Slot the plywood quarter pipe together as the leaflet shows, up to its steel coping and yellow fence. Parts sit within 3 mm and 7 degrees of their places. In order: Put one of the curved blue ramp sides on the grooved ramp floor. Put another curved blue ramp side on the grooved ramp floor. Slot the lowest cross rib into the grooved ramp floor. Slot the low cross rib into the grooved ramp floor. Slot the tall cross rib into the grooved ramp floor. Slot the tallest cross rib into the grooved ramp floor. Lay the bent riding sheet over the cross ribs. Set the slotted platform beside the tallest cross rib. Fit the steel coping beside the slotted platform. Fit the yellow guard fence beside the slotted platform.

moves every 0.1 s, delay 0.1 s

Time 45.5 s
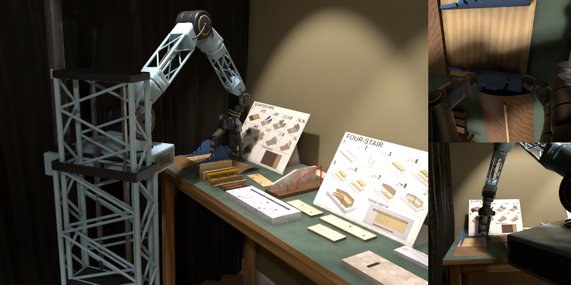C514 R511647802472596502584523549076t500447676i530602674m500547678r470595676e478499736

Rt500501500i500501500m500499500
Rt500499500m500501500
Rt500499500
Rt500499500m500501500
Rt500499500m500501500r500502499
Rt500495500i500505497m500506500r500507497
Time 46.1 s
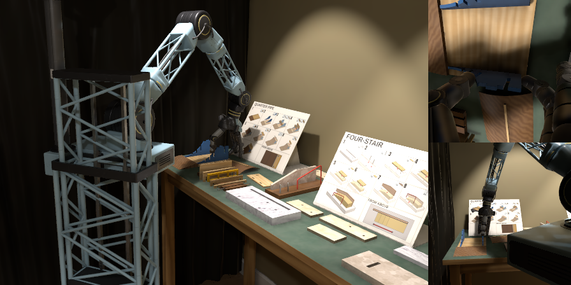C514 R511647802472596502584523549080t500445676i530602674m500549678r470595676e478499736

Rt500492500i500513491m500510500r500517491
Rt500491500i500515489m500508500r500522486
Rt500496500i500510493r500519487
Rt500501500i500511491m500501500
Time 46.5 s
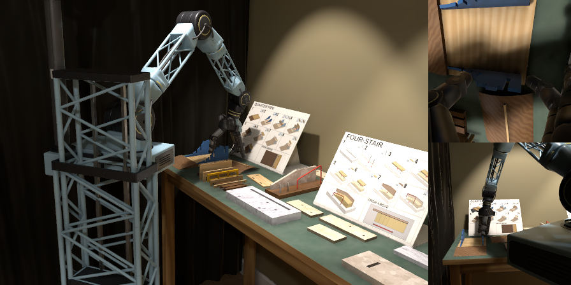C514 R511647802472596502584523549096t500438676i530614666m500557678r470613667e478499736

Ri500508493r500508493
R500497500i500506495r500506494
R500491500r500508493
R500483500r500504497
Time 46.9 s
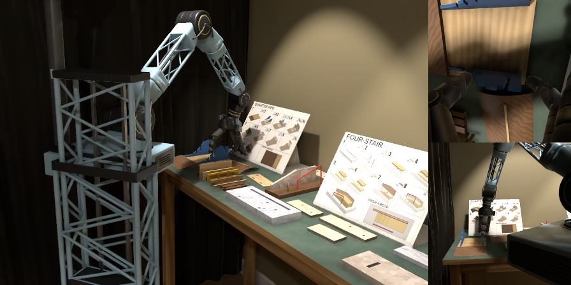C514 R511647802472596502584523548095t500439676i530620661m500557678r470620661e478499736

R500476500i500504496
R500475500r500501498
R500479500r500501499
R500487500i500504496
